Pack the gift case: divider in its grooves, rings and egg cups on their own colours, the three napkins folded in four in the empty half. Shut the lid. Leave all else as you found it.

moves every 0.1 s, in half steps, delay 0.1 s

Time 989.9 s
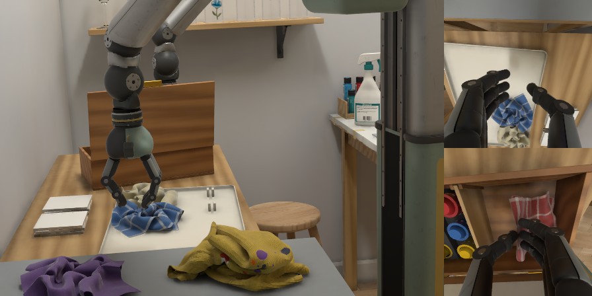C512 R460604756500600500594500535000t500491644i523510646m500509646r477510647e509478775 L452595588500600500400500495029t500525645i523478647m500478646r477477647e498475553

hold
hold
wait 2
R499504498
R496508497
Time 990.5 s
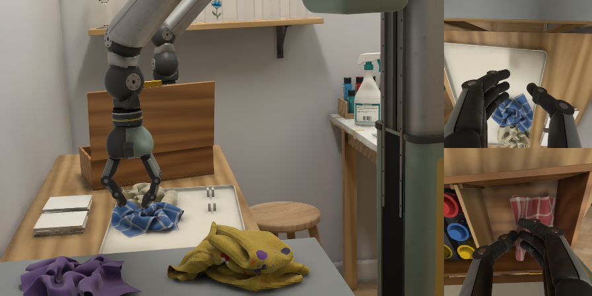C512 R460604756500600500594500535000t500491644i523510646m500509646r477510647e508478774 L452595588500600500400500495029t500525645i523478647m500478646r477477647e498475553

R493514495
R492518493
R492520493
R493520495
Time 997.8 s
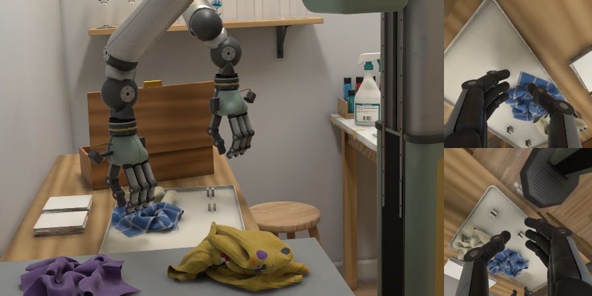C512 R502592668500600500574500433025t500478645i523520647m500520647r477520647e475493730 L446604611500600500426500567029t500525645i523478647m500478646r477477647e494485576

R474512451498538501500 L499504514501514502500e501516518
R472512452498538501500 L500504516501516502500e503520514
R472512452498538501500 L499504512500514500500
R472514452500538500500 L499504512500512500500
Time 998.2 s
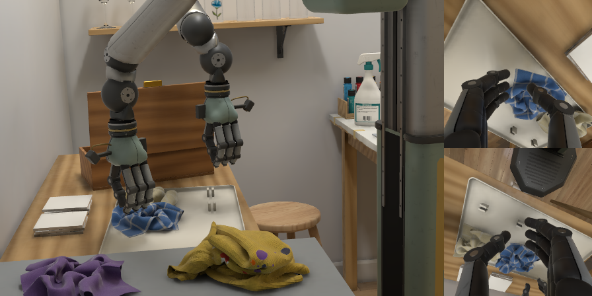C512 R496594658500600500552500415025t500478645i523520647m500520647r477520647e473496721 L445605615500600500433500575029t500525645i523478647m500478646r477477647e494487579

R472512452500538500500 L498502510500512500500
R473512453500538500500 L500502509500510500500
R473512453498538501500 L501500506500508500500e504514512
R477510458498534501500 L502500508500506500500e506516511
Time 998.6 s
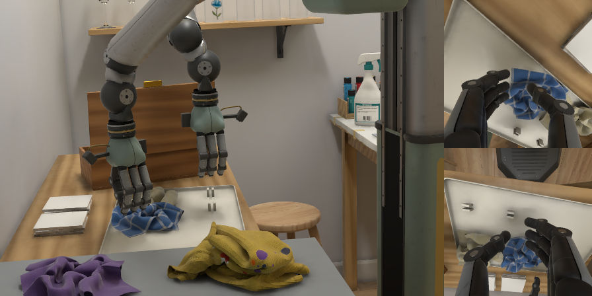C512 R489598647500600501525500403025t500478645i523520647m500520647r477520647e473499712 L444606617500600500440500580029t500525645i523478647m500478646r477477647e494488583

R482508467498526501500
R489504479500516500500 L501498502500502500500
R497502490500508500500
R501498497
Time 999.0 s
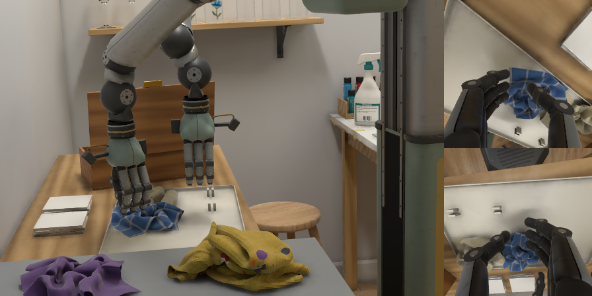C512 R485600640500600500506500400025t500478645i523520647m500520647r477520647e473501707 L444606618500600500443500582029t500525645i523478647m500478646r477477647e495490584

L504498500
hold
L504500498
L502508499
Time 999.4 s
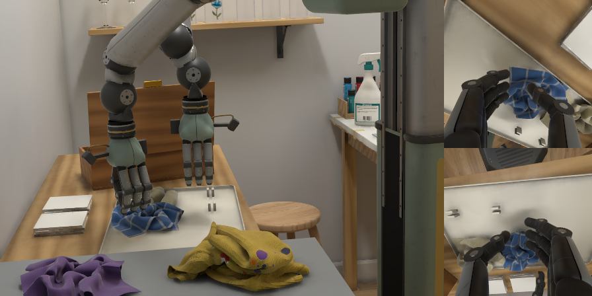C512 R485600640500600500504500400025t500478645i523520647m500520647r477520647e473501706 L444606618500600500443500582029t500525645i523478647m500478646r477477647e495490584

L503518501500502500500
L502530504
L500536504498502501500e519548544
L503536505e521554548
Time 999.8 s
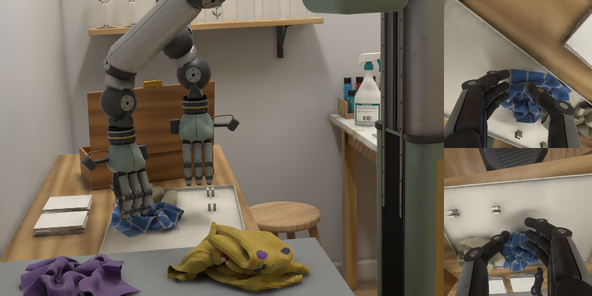C512 R485600640500600500504500400025t500478645i523520647m500520647r477520647e473501706 L444610619501600500444501583029t500525645i523478647m500478646r477477647e496493588

L505532502497502499500e525546550
L504524500e520536546
L503516501e518524538
L504510498e515518528
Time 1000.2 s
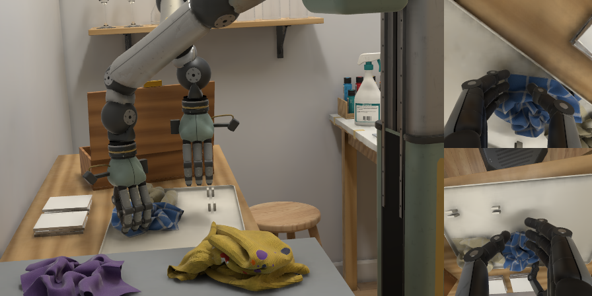C512 R485600640500600500504500400025t500478645i523520647m500520647r477520647e473501706 L444618619501600498445502583029t500525645i523478647m500478646r477477647e500503597

L504506498e512516523
Le510512515
hold
hold
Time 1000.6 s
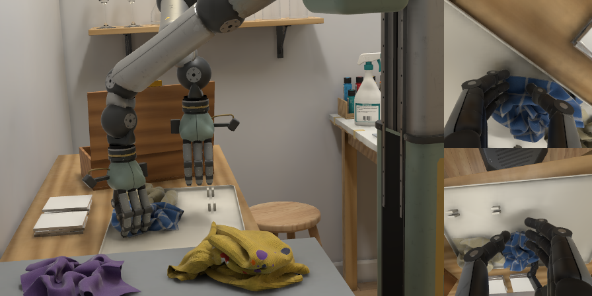C512 R485600640500600500504500400025t500478645i523520647m500520647r477520647e473501706 L444619620501600498445502583028t500523644i523478647m500478646r477477647e502505601

Lt500493501i500505501m500504501r500504501
Li500504501
Lt500493501i500504501m500505500
Lt500492500i500505500m500506499r500505500
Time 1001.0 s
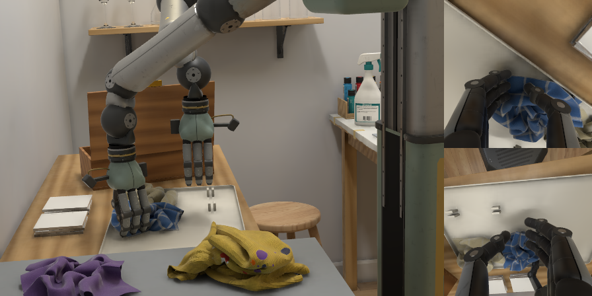C512 R485600640500600500504500400025t500478645i523520647m500520647r477520647e473501706 L443619620501600499445502583020t500518645i523481648m500480647r477480647e502505601

L509504495t500491499i500506500m500507499r500505500
Lt500491499i500506500m500506499r500505500
Li500505500m500506499r500505500
Li500506500m500506499r500506500
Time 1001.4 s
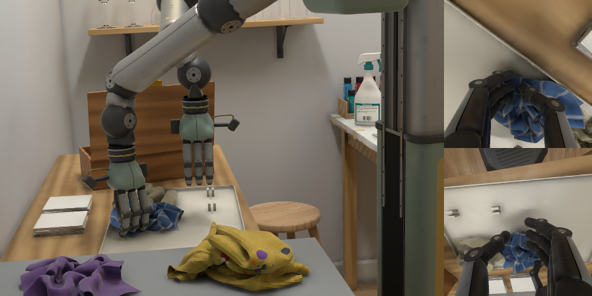C512 R485600640500600500504500400025t500478645i523520647m500520647r477520647e473501706 L444620619501600498445502583004t500509644i523486648m500487646r477485647e502505601

Li500506499m500506499
Li500507499m500506499
Li500507498
Li500506498
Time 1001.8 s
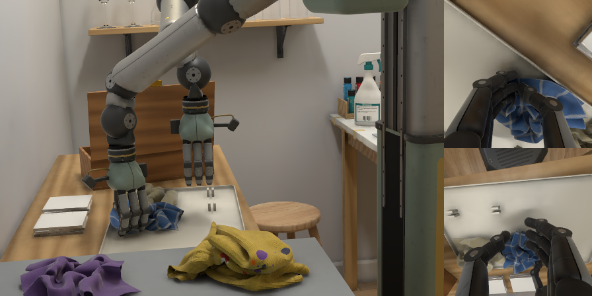C512 R485600640500600500504500400025t500478645i523520647m500520647r477520647e473501706 L444620619501600498445502583000t500507644i523492647m500493645r477490647e503505602

Li500500499
Li500497500
L512498496i500495501
L512490493
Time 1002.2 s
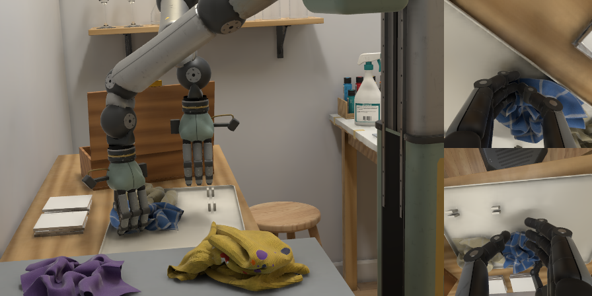C512 R485600640500600500504500400025t500478645i523520647m500520647r477520647e473501706 L444620619501600498445502583000t500507644i523493646m500493645r477491646e503505602

L511482487r500499500
L511476487
L512476489
L511482492
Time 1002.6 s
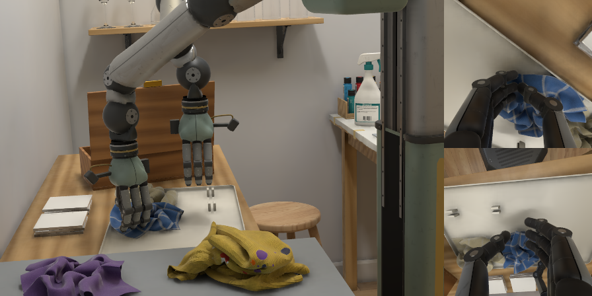C512 R485600640500600500504500400025t500478645i523520647m500520647r477520647e473501706 L445616617501600498445502583000t500508644i523491646m500493646r477490647e499501591

L506488494
hold
hold
hold
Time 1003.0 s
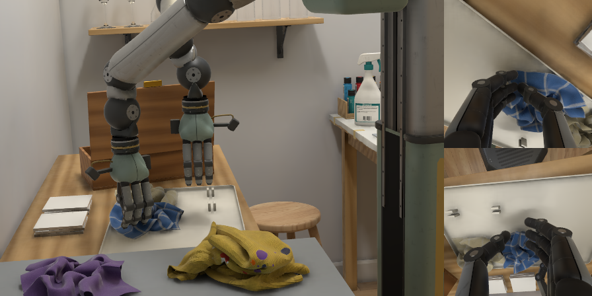C512 R485600640500600500504500400025t500478645i523520647m500520647r477520647e473501706 L446615616501600498445502583000t500508644i523491646m500493646r477490647e498499587

hold
hold
L505498497
L504496495
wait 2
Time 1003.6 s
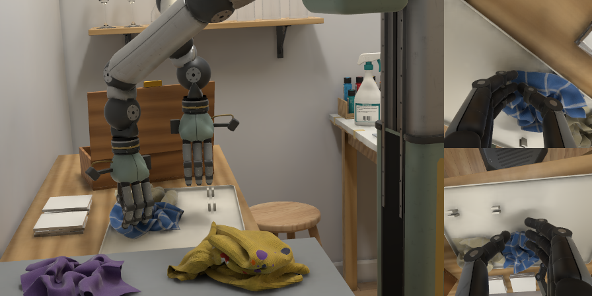C512 R485600640500600500504500400025t500478645i523520647m500520647r477520647e473501706 L446615616501600498445502583000t500508644i523491646m500493646r477490647e498499586

L504498500
hold
Lt500507500i500496499m500496500r500496499
hold
Lt500508500i500496499r500496499
Lt500509501i500494500m500495500r500495500
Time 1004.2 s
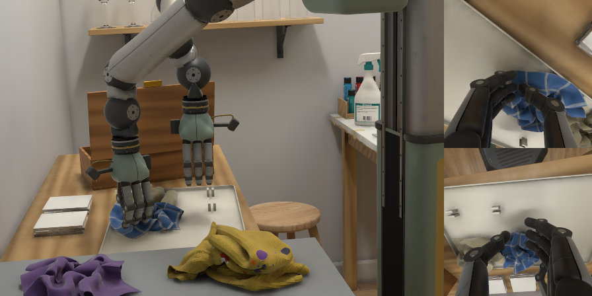C512 R485600640500600500504500400025t500478645i523520647m500520647r477520647e473501706 L446614616501600498445502583003t500511644i523489645m500491646r477488646e498499586

Lt500510501i500493501m500495500r500494501
Lt500510501i500493501m500495500r500493501
Lt500508500i500493501m500494500r500493501
Li500494501m500493501r500494500
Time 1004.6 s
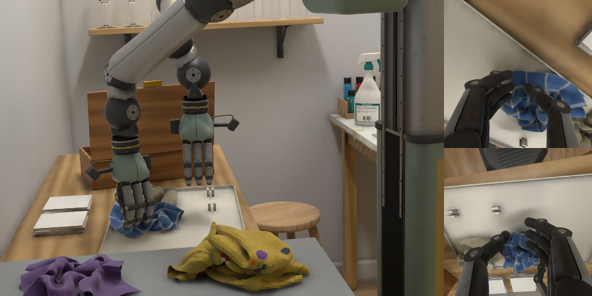C512 R485600640500600500504500400025t500478645i523520647m500520647r477520647e473501706 L446614616501600498445502583018t500521645i523482646m500486646r477482646e498499586

Lm500493501r500495500
Lm500493501r500497500
hold
Li500499500
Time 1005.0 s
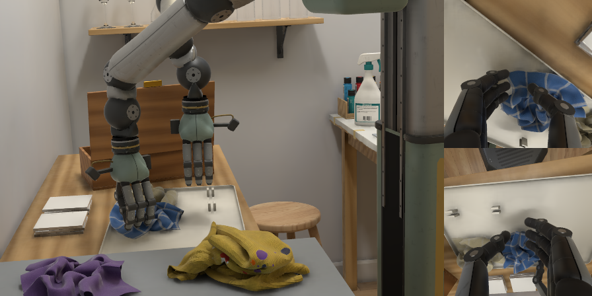C512 R485600640500600500504500400025t500478645i523520647m500520647r477520647e473501706 L446614616501600498445502583030t500526645i523477647m500478646r477476646e498499586

Lm500499500
L502500499500498500500
L500502500500494500500
L498502501500492500500
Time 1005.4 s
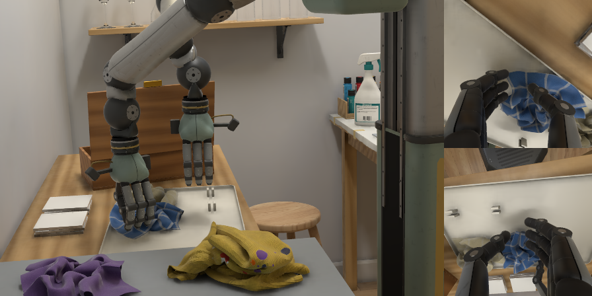C512 R485600640500600500504500400025t500478645i523520647m500520647r477520647e473501706 L446615616501600498444502583032t500526645i523476647m500476647r477476646e498499586

L496504502501488502500
L497508504501488502500
L497508504500488500500
L496510502500492500500
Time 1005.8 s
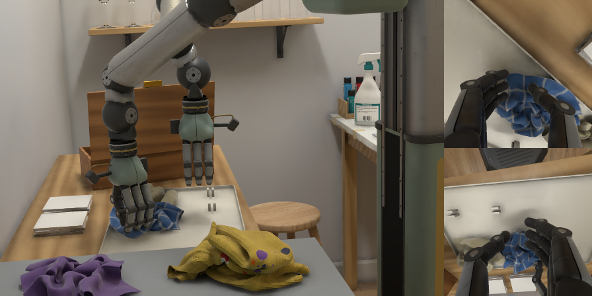C512 R485600640500600500504500400025t500478645i523520647m500520647r477520647e473501706 L445617617501600499437502578033t500526645i523476647m500476647r477476646e499501589

L500514500
L504512498
L506510499
L504506498
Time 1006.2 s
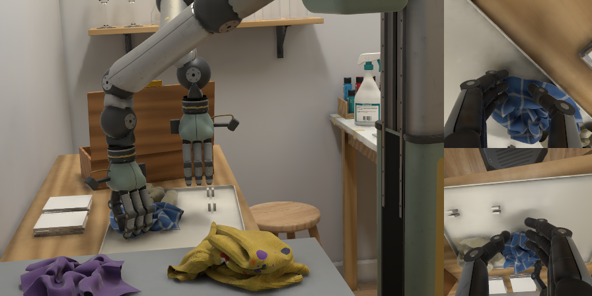C512 R485600640500600500504500400025t500478645i523520647m500520647r477520647e473501706 L444619617501600499435502576032t500526644i523476647m500476647r477476646e501505596

hold
L507504496
hold
hold
hold
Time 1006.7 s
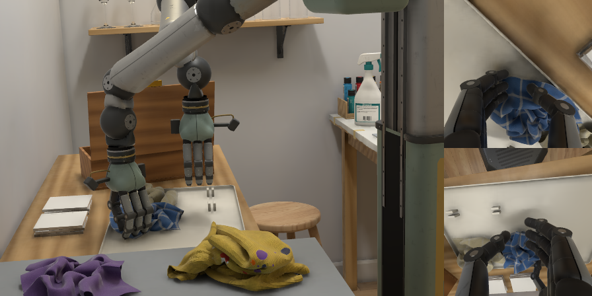C512 R485600640500600500504500400025t500478645i523520647m500520647r477520647e473501706 L443620617501600499435501576031t500524644i523476647m500476646r477475646e502505598

L514508492503498501500
L511506494505498504500e498502449
L507504496505500504500e501508463
Li500498500e504508491
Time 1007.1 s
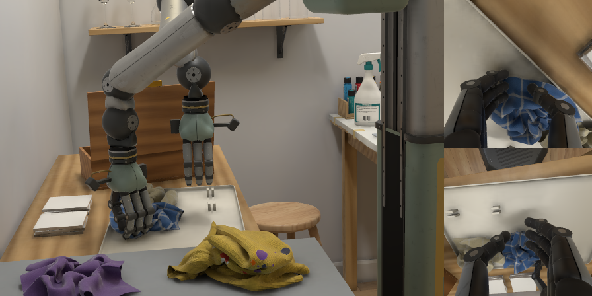C512 R485600640500600500504500400025t500478645i523520647m500520647r477520647e473501706 L444620617499600501435498576031t500525644i523477646m500477646r477476646e501505592

L506504499i500497501
Li500496501
Lt500492501i500497501m500504501r500504501
Lt500493501i500504501
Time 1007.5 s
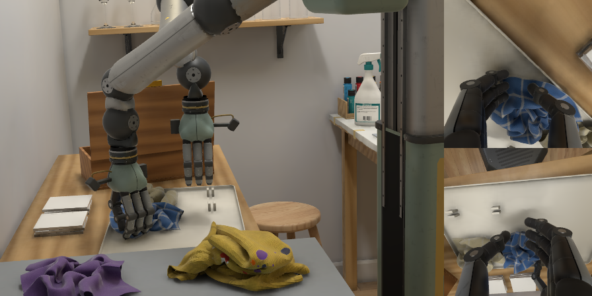C512 R485600640500600500504500400025t500478645i523520647m500520647r477520647e473501706 L444620617499600501435498576031t500526645i523476646m500477646r477477646e501505590

Lt500492501
Lt500491499m500505500r500504501
Lt500490499m500506500r500504501
Lt500490499m500506500r500504501
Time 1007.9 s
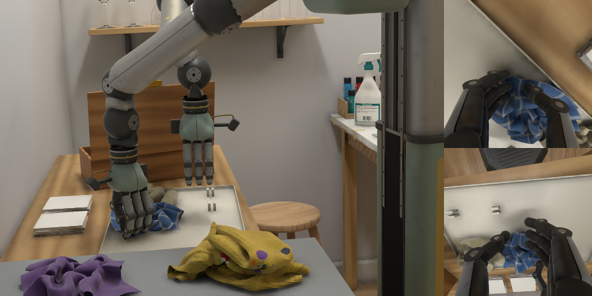C512 R485600640500600500504500400025t500478645i523520647m500520647r477520647e473501706 L444619617498600501435498576017t500517645i523478647m500482647r477481647e501505590

Lt500491498m500506499r500504501
Lm500507499r500505500
Lm500507499r500505500
Lm500507499
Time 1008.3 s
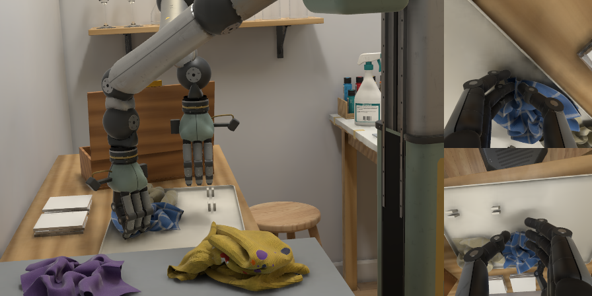C512 R485600640500600500504500400025t500478645i523520647m500520647r477520647e473501706 L444620617499600501435498576001t500508643i523479647m500489646r477487647e501505590

Lm500506498
hold
hold
L504500498
L505494497
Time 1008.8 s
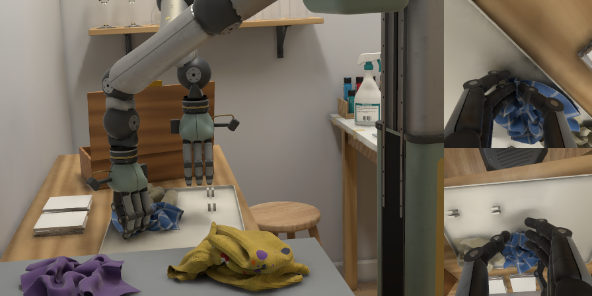C512 R485600640500600500504500400025t500478645i523520647m500520647r477520647e473501706 L444620617499600501435498576000t500509644i523479647m500491646r477490646e501505590

L505486493
L504478491
L505474484500498500500
L506474477500496500500
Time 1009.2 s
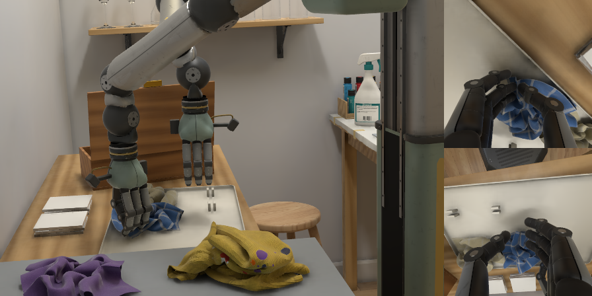C512 R485600640500600500504500400025t500478645i523520647m500520647r477520647e473501706 L444617615498600502435498576000t500508644i523480647m500491646r477490647e500503584

L502474465500494500500
R502500499 L501478456499490498500
L500478453499488498500
L499478451499488498500
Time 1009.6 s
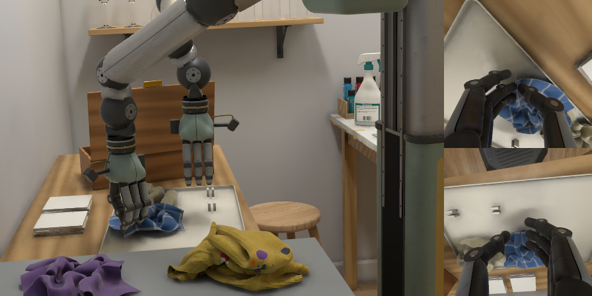C512 R485600640500600500504500400025t500478645i523520647m500520647r477520647e473501706 L444612608499600501430499572000t500508644i523480647m500491646r477490647e499500576

L499482451499490498500
L499484451499490498500
L499486451499490498500
L498488449499488498500
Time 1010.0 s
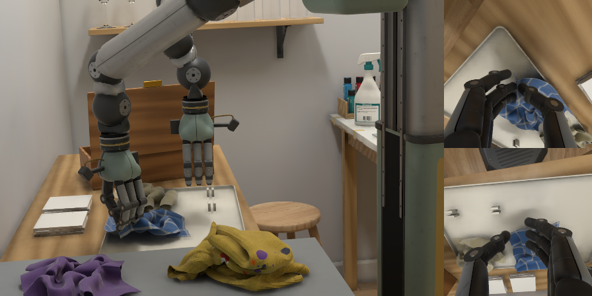C512 R485600639500600500504500400025t500478645i523520647m500520647r477520647e473501706 L443608597500600500425500566000t500508644i523480647m500491646r477490647e499497568

L498490449500488500500
L499490451500490500500
L500492462500492500500
L499494473498494501500
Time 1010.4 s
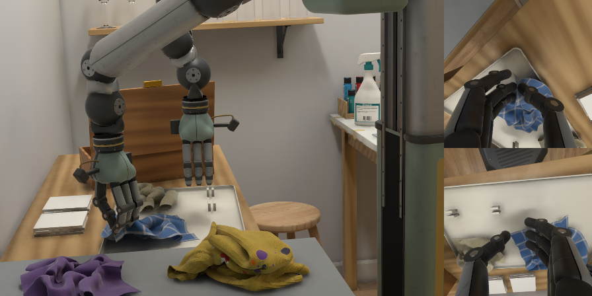C512 R485600639500600500504500400025t500478645i523520647m500520647r477520647e473501706 L442607586501600500420500559000t500508644i523480647m500491646r477490647e500496561

L501496486
hold
hold
hold
hold
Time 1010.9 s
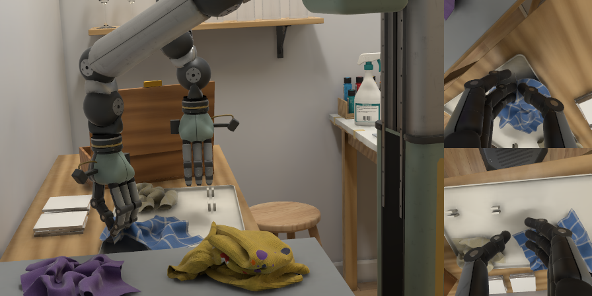C512 R485600639500600500504500400025t500478645i523520647m500520647r477520647e473501706 L442606583500600500419500558000t500508644i523480647m500491646r477490647e501495559

L503498501
L501498502
hold
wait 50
R500500500500492500500t500503500i500497500m500497500r500497500
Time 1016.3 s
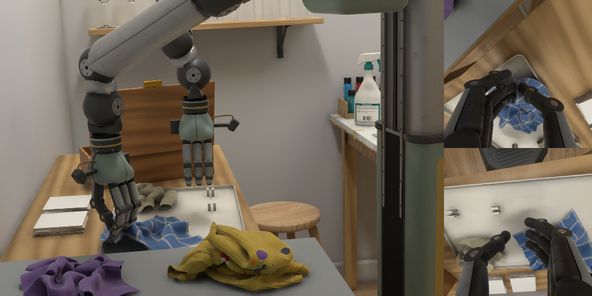C512 R485600639500600500504500400025t500478645i523520647m500520647r477520647e473501706 L442606584500600500419500558000t500508644i523480647m500491646r477490647e500495560

R496502500500482500500t500505500i500494500m500495500r500494500
R492504498500474500500t500505500m500495500
R492506498501468502500t500505500i500494500m500495500r500494500e494488489
R492506498501464502500t500501500i500499500m500499500r500499500
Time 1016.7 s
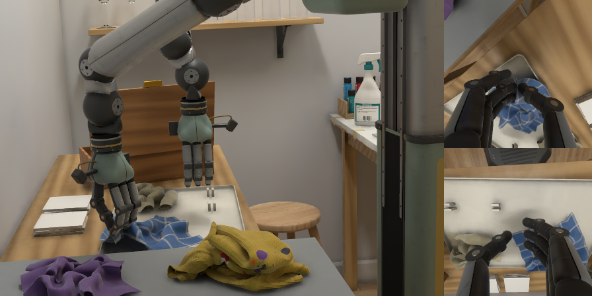C512 R483601639500600500516500401018t500481645i523516647m500517647r477516647e473501706 L442606584500600499419500558000t500508644i523480647m500491646r477490647e500495560

R491504496500462500500t500505498i500497499m500497499r500497499
R489506497500462500500t500502500i500499500m500498500r500499500
R489506497500462500500t500503499i500498499r500498499
R490506498500462500500t500507498i500496499m500496499r500496499
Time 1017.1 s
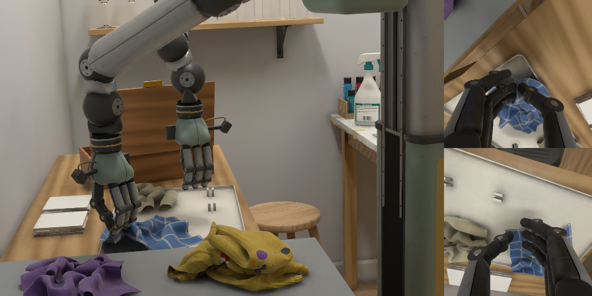C512 R481602638500600500543500410011t500485644i523513646m500514646r477512646e472499704 L442606584500600500419500558000t500508644i523480647m500491646r477490647e500495560

R490506498500464500500t500500501i500499500m500499500r500499500
R490506498500464500500t500502500i500499500m500498500r500499500
R489506497500462500500t500498502i500502501m500501501r500502501
R491506496500462500500
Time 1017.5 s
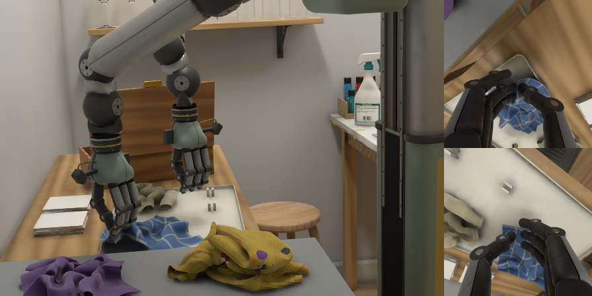C512 R478604638500600500566500425006t500487644i523511646m500512646r477511646e471497702 L442606584500600499419500558000t500508644i523480647m500491646r477490647e500495560

R491504496500464500500t500499500
R490506498500464500500e495486487
R490506498500462500500
R489504497499462503500
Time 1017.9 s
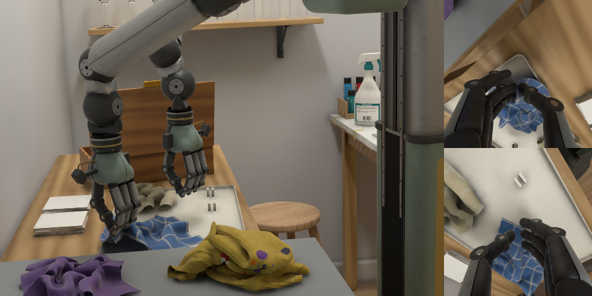C512 R476606637501600500585500447008t500487645i523512647m500512647r477512647e470495700 L442606583500600499419500558000t500508644i523480647m500491646r477490647e500495560

R491506496501464502500
R492506498500464500500
R489506497500464500500
R488506499500464500500
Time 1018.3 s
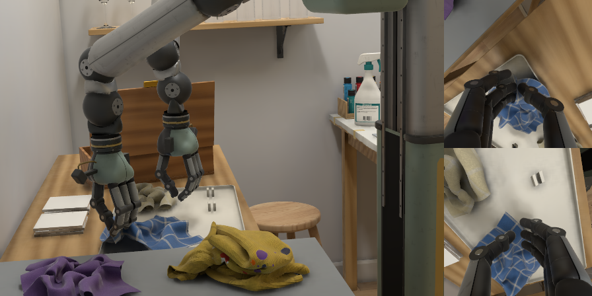C512 R473607636500600500596500473008t500487644i523512647m500512647r477512647e470493697 L442606583500600500419500558000t500508644i523480647m500491646r477490647e500495560

R492506498500466500500
R492508498500472500500
R495510498500478500500
R495512498500482500500
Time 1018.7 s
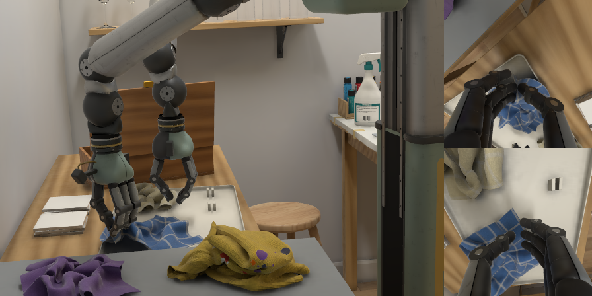C512 R471609636500600500600500498008t500487644i523512647m500512647r477512647e470492695 L442606584500600499419500558000t500508644i523480647m500491646r477490647e500495560

R495512498500484500500
R496512500501484497500
R496512500501484497500
R495512498500484500500
